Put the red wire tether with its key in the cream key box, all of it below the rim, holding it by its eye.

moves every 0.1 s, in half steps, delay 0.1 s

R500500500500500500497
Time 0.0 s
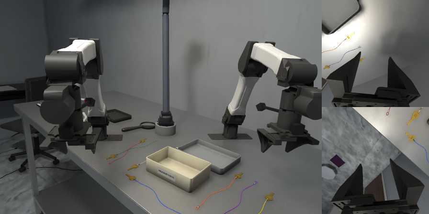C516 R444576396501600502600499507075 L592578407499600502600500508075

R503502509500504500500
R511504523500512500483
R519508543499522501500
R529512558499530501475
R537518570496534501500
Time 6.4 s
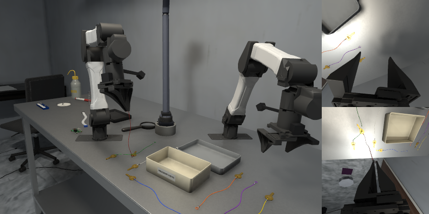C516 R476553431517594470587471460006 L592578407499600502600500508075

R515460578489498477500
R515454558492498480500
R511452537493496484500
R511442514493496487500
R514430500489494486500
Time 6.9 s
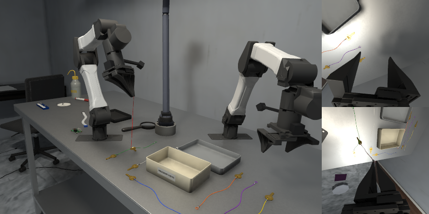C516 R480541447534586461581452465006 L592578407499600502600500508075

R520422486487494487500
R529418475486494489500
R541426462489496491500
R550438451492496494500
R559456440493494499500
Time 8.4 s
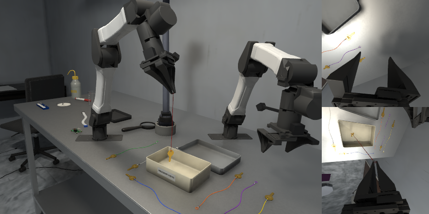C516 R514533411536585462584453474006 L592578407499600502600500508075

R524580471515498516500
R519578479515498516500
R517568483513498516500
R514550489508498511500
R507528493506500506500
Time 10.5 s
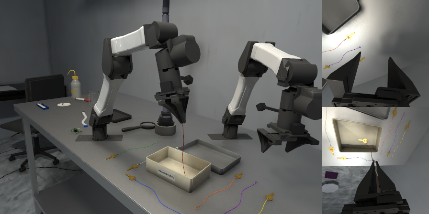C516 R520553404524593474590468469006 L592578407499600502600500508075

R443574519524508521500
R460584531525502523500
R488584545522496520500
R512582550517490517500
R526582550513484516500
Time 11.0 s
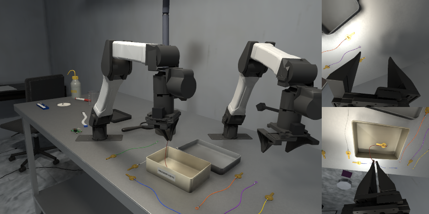C516 R512572411508599493592490463006 L592578407499600502600500508075

R526588536508486511500
R517592517507492507500
R506586506
R501572501
R499554501
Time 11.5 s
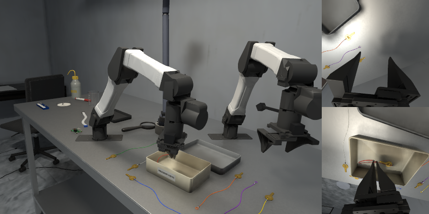C516 R516591418500600500596500470006 L592578407499600502600500508075

R499536501
R499522501
hold
hold
hold
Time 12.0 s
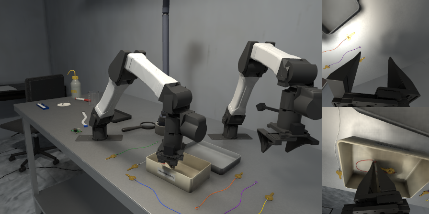C516 R516599418500600500596500470006 L592578407499600502600500508075

R499506501500500500513
hold
R500506503500498503500
hold
R503498497
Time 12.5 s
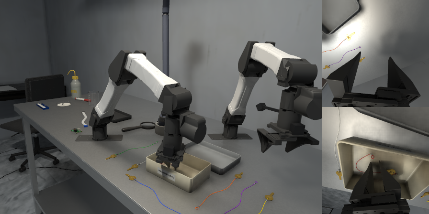C516 R516599418500600500596500470019 L592578407499600502600500508075

R501480499
R499458499
R497430503500500500503
R499406507499498499526
R496390510496498496500
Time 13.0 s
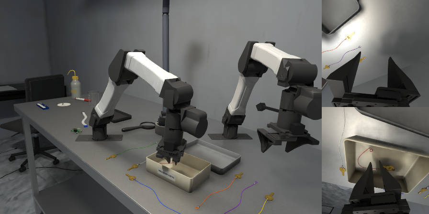C516 R515593418499600501595501470022 L592578407499600502600500508075

R487390510493500493506
R483406514492502491500
R483422520492500491500
R483442517492500491500
R484460513493500493500
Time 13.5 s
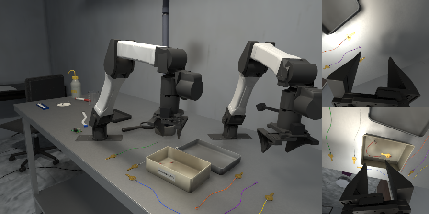C516 R513570421504600495595495470050 L592578407499600502600500508075

R490478513
hold
hold
hold
hold
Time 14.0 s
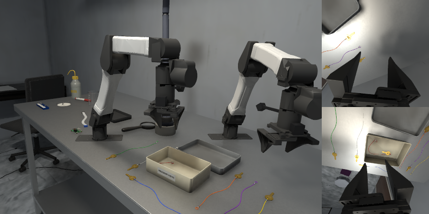C516 R511565422507599492595491470050 L592578407499600502600500508075

hold
hold
R494502514503494503500
R490508527504486504495
R487516541506474509500
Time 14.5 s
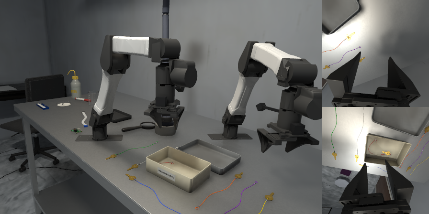C516 R511565423507600493596492472050 L592578407499600502600500508075

R487522555507466510489
R489526564506462509500
R488528562504462507490
R489528558500460503500
R491528554497458500490
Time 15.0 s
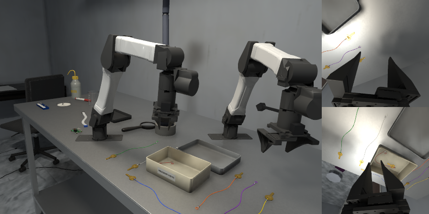C516 R509571434500600499600499494028 L592578407499600502600500508075

R489530555496458499500
R488532554496458499492
R487532555496458499500
R488532554497460497500
R491534551497460497500
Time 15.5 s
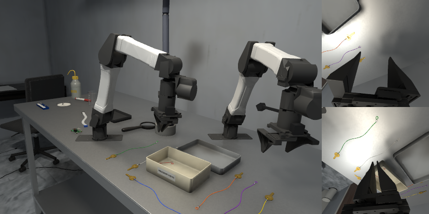C516 R506579450500600498595501532009 L592578407499600502600500508075

R490538547496458499500
R490538547494458497500
R491538545496460496503
R491536540497464497503
R494532531497468497496
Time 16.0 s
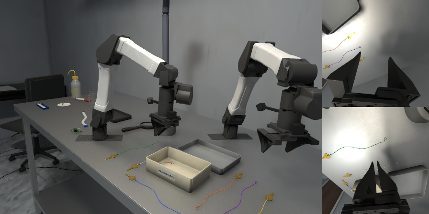C516 R503588462503600496578500562012 L592578407499600502600500508075

R495524524497476497500
R498516516497484497500
R500508508499490499500
hold
R500500500
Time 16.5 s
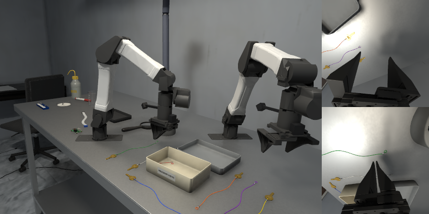C516 R503594467505600496566500575005 L592578407499600502600500508075

hold
R501502499
R506516503
R510532507
R508540506
R506538503
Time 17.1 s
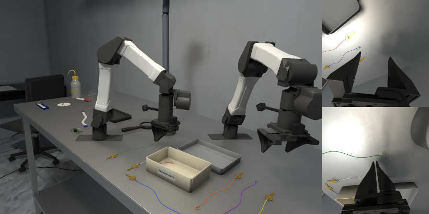C516 R504598468506600496565500576005 L592578407499600502600500508075

R497524506
R490512510
R483506514
R479508515
R479508515
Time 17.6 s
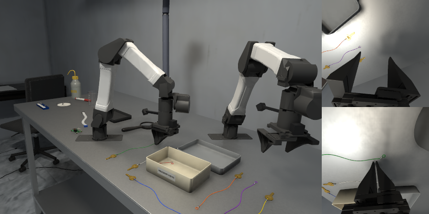C516 R504601469508600494565499576005 L592578407499600502600500508075

hold
hold
hold
R479508515
R476508518
R473508521
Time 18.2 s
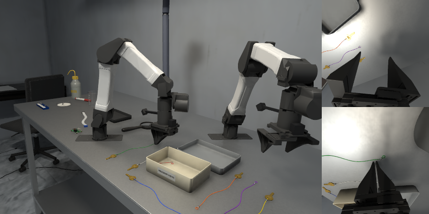C516 R504600470508599494566499575005 L592578407499600502600500508075

R469508522
hold
hold
hold
R472506517
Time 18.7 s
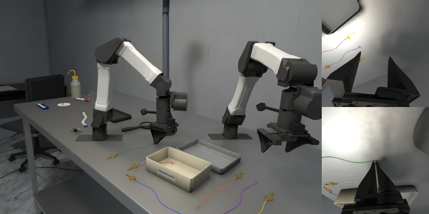C516 R503600470510599492566499575005 L592578407499600502600500508075

hold
R474504517
R481504515
hold
hold
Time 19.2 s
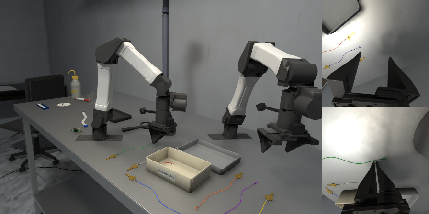C516 R501600471507600493565501576005 L592578407499600502600500508075

hold
hold
hold
hold
hold
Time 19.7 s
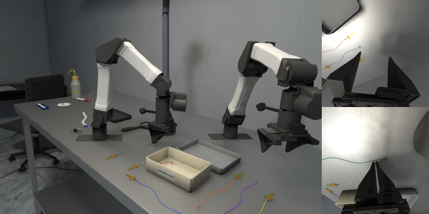C516 R501600471507600494565500576005 L592578407499600502600500508075

R489500508
R497488500504504504500
R507468490504506504517
R514438478506510503500
R512414469507514504537
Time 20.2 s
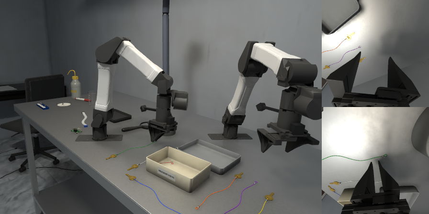C516 R501596470504600495567501574022 L592578407499600502600500508075

R498406463507518504500
R486408460507520504516
R482420462504520504500
R486430466503518503500
R489448474504514501500
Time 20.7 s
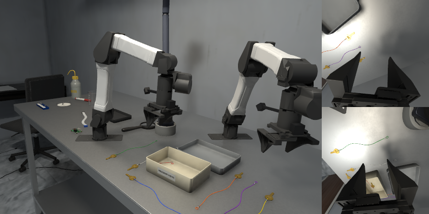C516 R500576460501600498578500563060 L592578407499600502600500508075

R489464480504510501500
R493482490
hold
hold
R500500500
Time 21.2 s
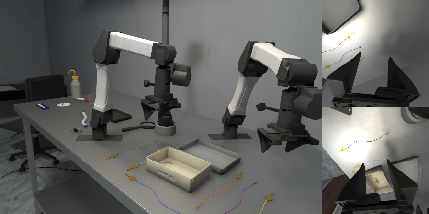C516 R499569457500600500581500558060 L592578407499600502600500508075

hold
hold
hold
hold
hold
